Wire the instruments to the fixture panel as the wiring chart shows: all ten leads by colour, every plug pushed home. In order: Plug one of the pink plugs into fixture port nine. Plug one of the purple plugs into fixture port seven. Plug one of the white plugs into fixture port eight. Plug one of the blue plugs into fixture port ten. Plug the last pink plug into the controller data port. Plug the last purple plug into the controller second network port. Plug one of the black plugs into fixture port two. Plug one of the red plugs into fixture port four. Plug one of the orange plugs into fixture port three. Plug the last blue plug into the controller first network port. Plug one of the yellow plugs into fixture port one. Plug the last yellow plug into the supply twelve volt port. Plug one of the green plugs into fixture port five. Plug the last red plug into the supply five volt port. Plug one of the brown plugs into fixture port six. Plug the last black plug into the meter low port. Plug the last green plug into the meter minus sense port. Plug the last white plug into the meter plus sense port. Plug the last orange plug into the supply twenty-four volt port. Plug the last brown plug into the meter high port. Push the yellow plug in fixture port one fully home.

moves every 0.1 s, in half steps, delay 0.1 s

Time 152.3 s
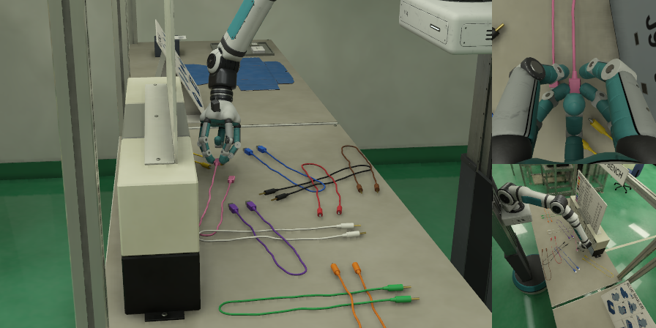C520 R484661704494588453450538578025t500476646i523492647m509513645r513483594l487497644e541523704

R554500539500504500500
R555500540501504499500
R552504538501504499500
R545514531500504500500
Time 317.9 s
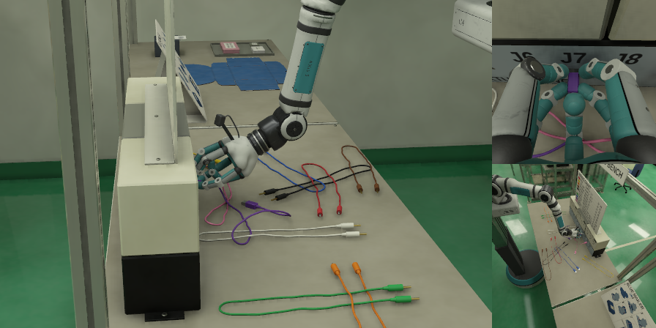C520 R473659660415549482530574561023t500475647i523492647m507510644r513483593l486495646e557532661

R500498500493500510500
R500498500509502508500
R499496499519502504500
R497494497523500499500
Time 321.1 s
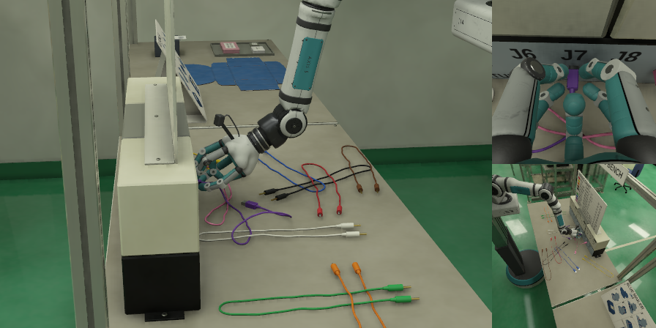C520 R475659660420559489539565565028t500475647i523492647m512517647r513483593l480493646e556525658

R511500500502504486500
hold
hold
hold
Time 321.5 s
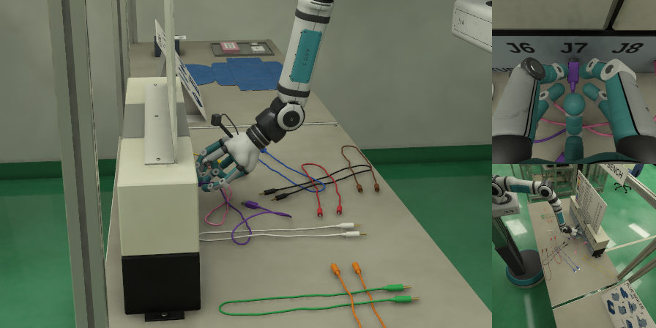C520 R476660660424564491544562565028t500475647i523492647m512517647r513483593l480493646e556523657

Rm496494500l507502500
Rm494492498l508503499
Rm494491497l509503498
Rm493490495l511504496
Rm493490494l511504495
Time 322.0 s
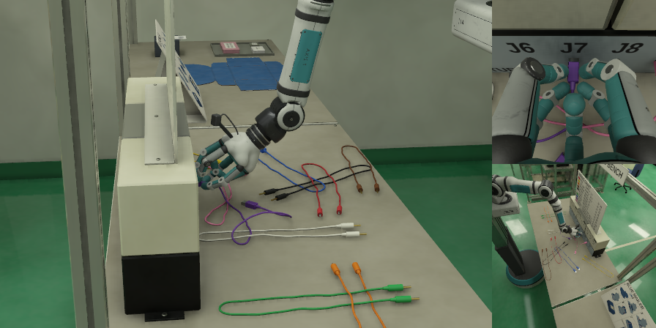C520 R476660660424564491544562565021t500475647i523492647m506508644r513483593l490497645e556523657

Rm493490494l511504494
Rm492490492l512504493
Rm491490492
Rl511506493
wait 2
R496494499
R489492498
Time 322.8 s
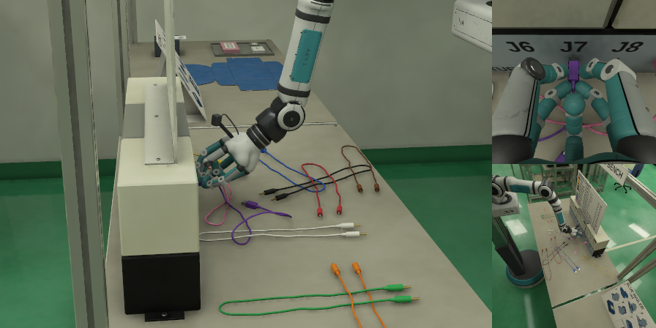C520 R477660660424564491545562565020t500475647i523492647m506506645r513483593l491496645e556523657

R484490499
R482488499
R483490498
Rl513502492
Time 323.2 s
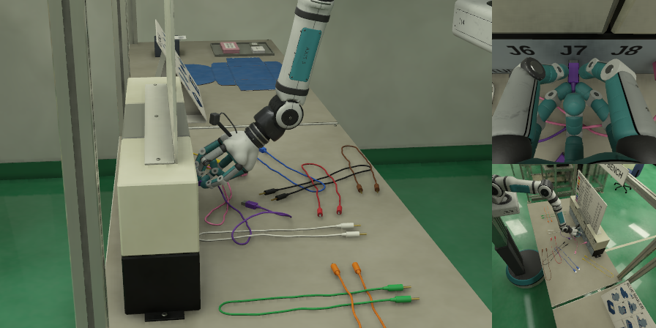C520 R476659660425565491545561565021t500475647i523492647m504509645r513483593l489499646e556522656

Rm494486491
hold
Rl514502492
hold
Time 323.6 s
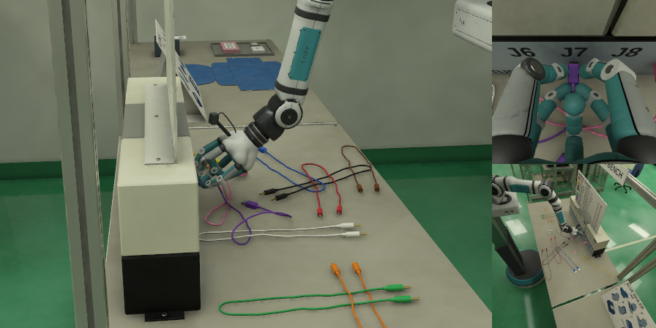C520 R475659659425565491545561565021t500475647i523492647m503509645r513483593l489499646e556522656

R482492499
R480492498
R480492498
hold
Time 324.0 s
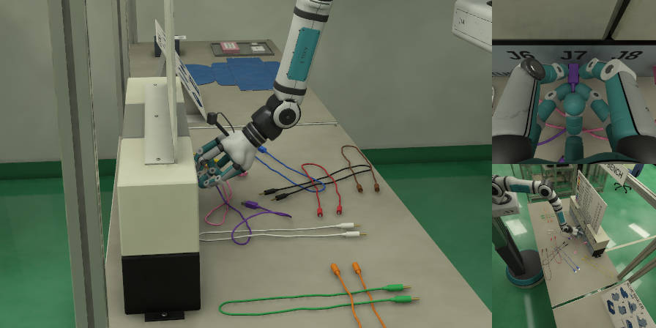C520 R474659659425565491545561565021t500475647i523492647m504509645r513483593l489499645e556523656

R483490498
R486492498
R493494499
R494496500
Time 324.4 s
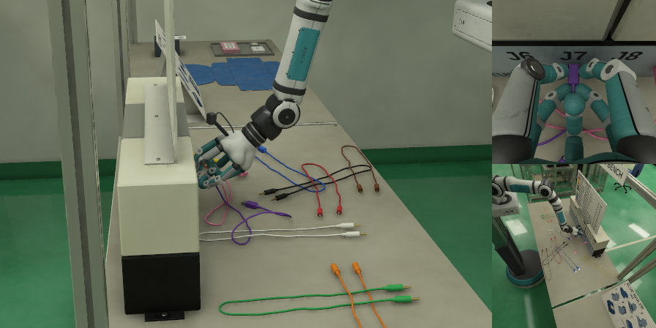C520 R474659659425565491545561565021t500475647i523492647m503510645r513483593l488499646e556523656

hold
R493494499
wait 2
Rm504506501l493498501
hold
Rm504506500l493497500
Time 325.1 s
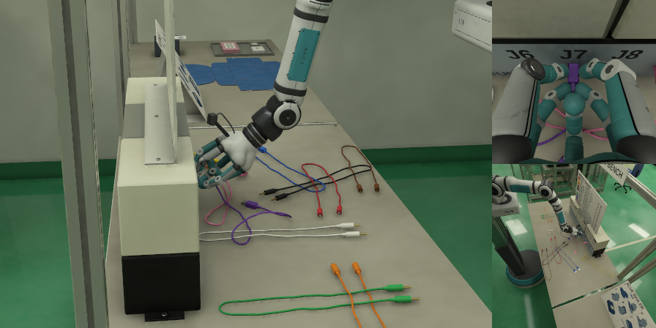C520 R474659659424565491545562565022t500475647i523492647m504511645r513483593l487499645e556523656

Rm505505500l494496500
Rm506505500l494496500
Rl497498500
Rm502501501l500499501
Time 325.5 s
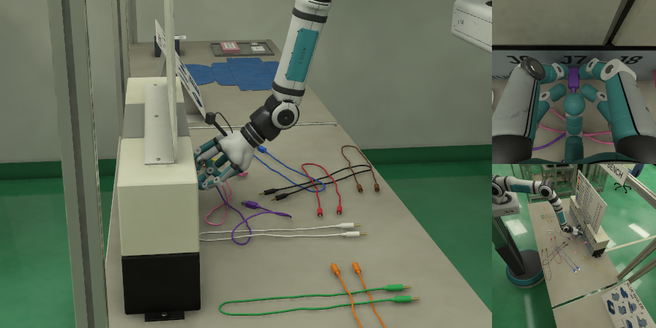C520 R473659659424564491544562565028t500475647i523492647m511517645r513483593l479494646e556523656

hold
hold
R506492500m500499501l501500500
R510486501
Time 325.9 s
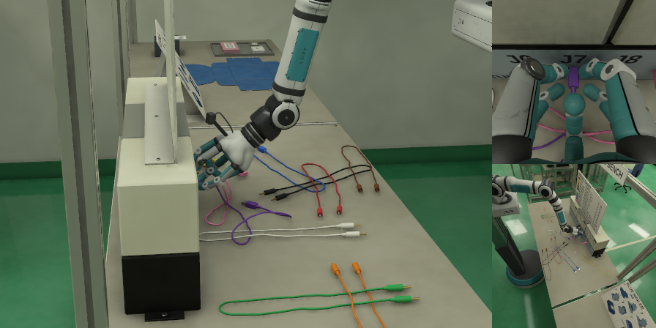C520 R473659659424564491544562565029t500475647i523492647m512518646r513483593l480494646e556523656

R521476503
R534470502499498499500m500499500
R548468495500492497500
R557470485501484499500
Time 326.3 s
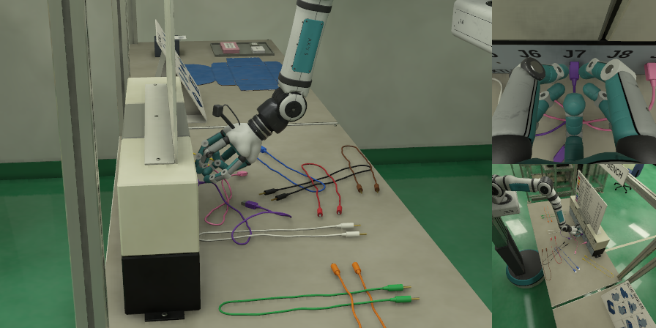C520 R479654660424565490544562565029t500475647i523492647m512517647r513483593l480494646e556517657

R564476469500470500500
R566484455499458499500
R569492444499450499500
R571498435500444500500
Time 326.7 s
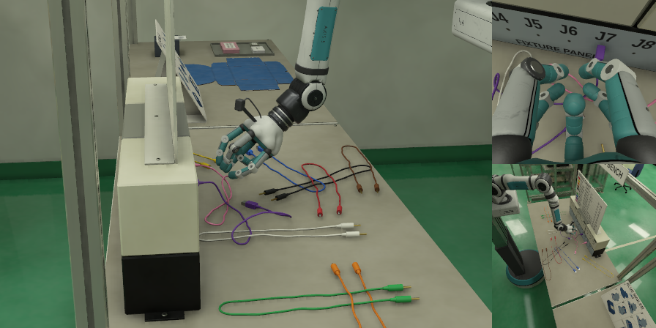C520 R495649650431565469524561576028t500475647i523492647m512517647r513483593l480494646e559509662

R574500432500440500500
R575500431499438499500
R577500432499438499500
R578500431499440499500
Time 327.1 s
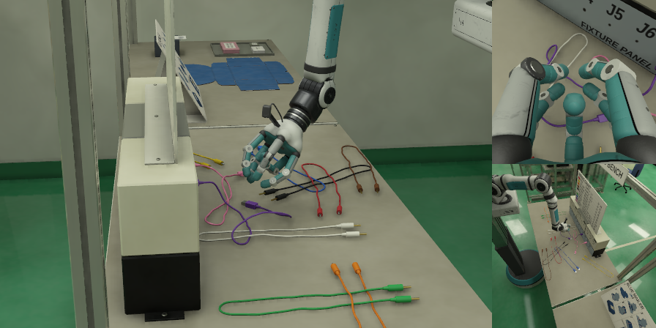C520 R511649634451566443489561579028t500475647i523492647m512516647r513483593l480494646e560508664

R579500429499440499500
R581500428500438500500
R581500428500438500500
R578500428499440499500
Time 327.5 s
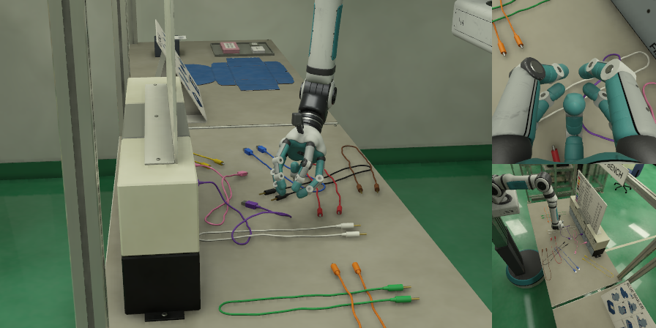C520 R529650619481566427456561566028t500475647i523492647m512517647r513483593l480494646e558508659

R577500426499440499500
R575500425500438500500
R571500424500438500500
R566500423499440499500
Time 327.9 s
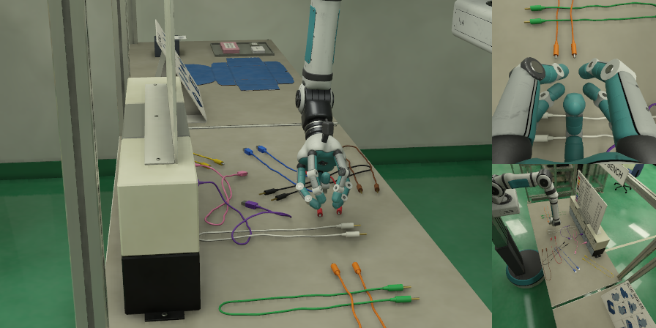C520 R544650605510566425434561545028t500475647i523492647m512517647r513483593l480494646e556508650

R562500421499440499500
R559500421500440500500
R555498420500440500500
R549498417500440500500
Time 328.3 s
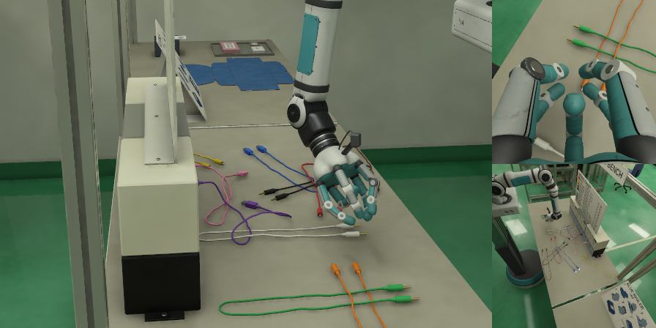C520 R558650588542566437422561511028t500475647i523492647m512517647r513483593l480494646e554509631

R544500418500442500500
R539500416499442499500
R534498417499442499500
R528498414500442500500
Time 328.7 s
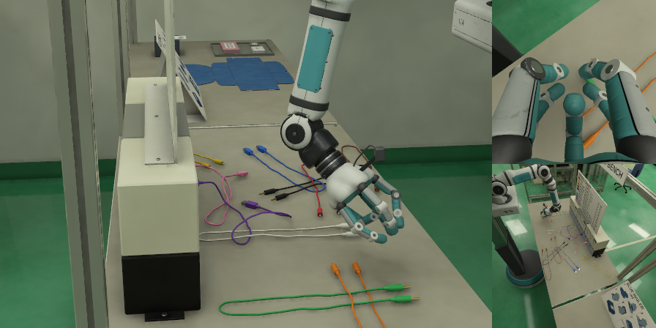C520 R568650570565565462425561476028t500475647i523492647m512517647r513483593l480494646e557512608

R522498414500442500500
R517498414500444500500
R511500423500450500500
R509500435499456499500
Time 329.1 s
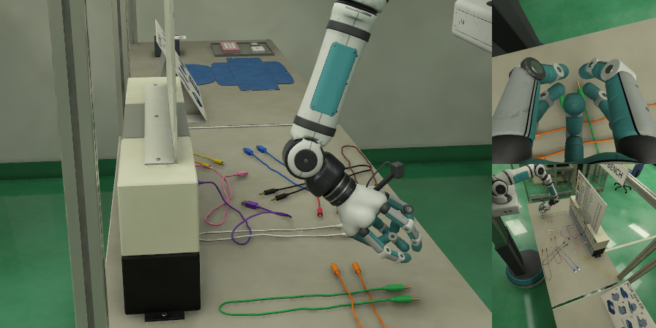C520 R573650552575566493441561447028t500475647i523492647m512516647r513483593l480494646e566519586

R504498455497468500500
R503498473499480501500
R502498489
hold
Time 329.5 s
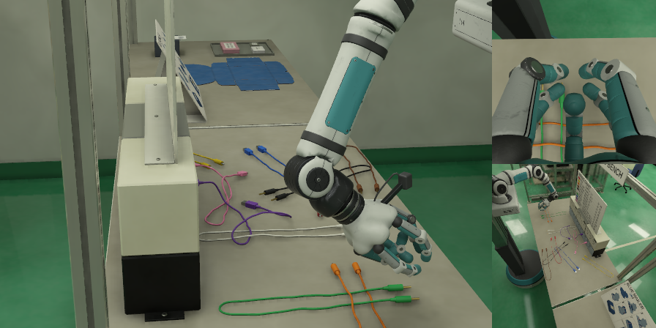C520 R573650543575566509454561436028t500475647i523492647m512516647r513483593l480494646e573526577

hold
hold
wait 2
R500498503
hold
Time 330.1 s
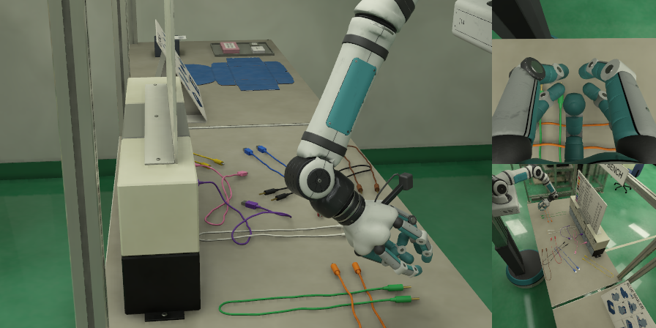C520 R573650543575566509454561436028t500475647i523492647m512516647r513483593l480494646e573527576

hold
hold
B501498500
B502491500
B504480500
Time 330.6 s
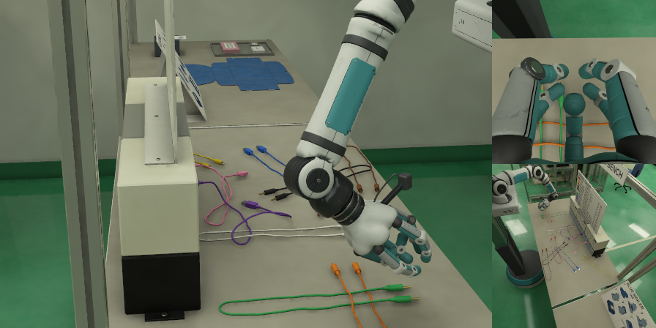C520 R573651544575566509454561436028t500475647i523492647m512516647r513483593l480494646e572527578

B507470500
B509461500
B511453500
B513446500
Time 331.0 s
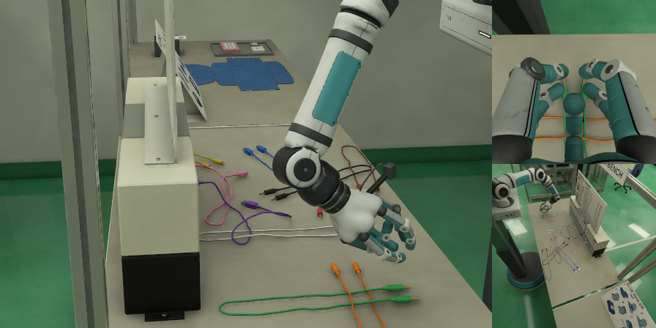C520 R567650560575566509454561436028t500475647i523492647m512516647r513483593l480494646e566527594

B514441500
B514437501
B515435501
B515435500
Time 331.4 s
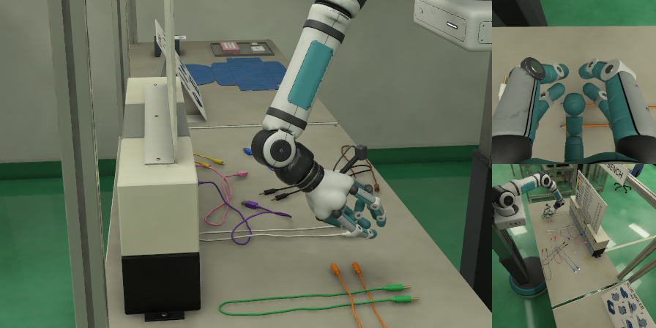C520 R559650582575566509454561436028t500475647i523492647m512516647r513483593l480494646e560527613

B515436500
B514439500
B513444500
B512450500
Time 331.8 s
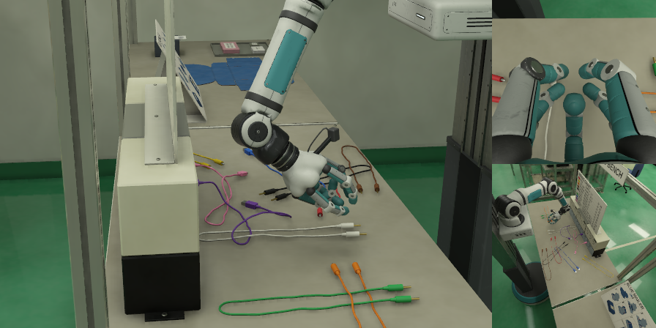C520 R548650612575566509454561436028t500475647i523492647m512516647r513483593l480494646e548527645

B510457500
B508465500
B506475500
B504485500
